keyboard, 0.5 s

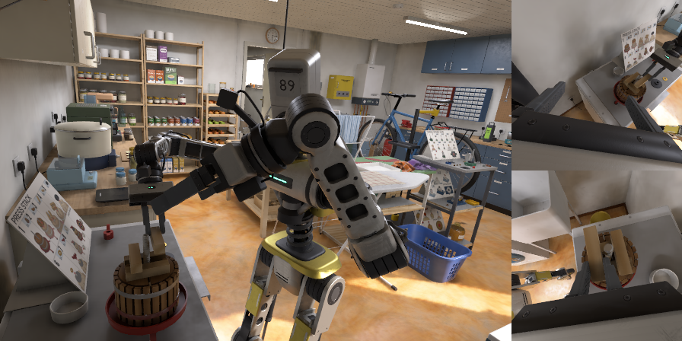R -231 382 712, 25 81 -53, -91 0 -42, 24. L -90 170 422, -79 59 17, 33 18 93, 110. Base. Camera 601, 2 28 96, 100 -7 0

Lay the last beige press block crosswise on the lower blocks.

R> f35 z15
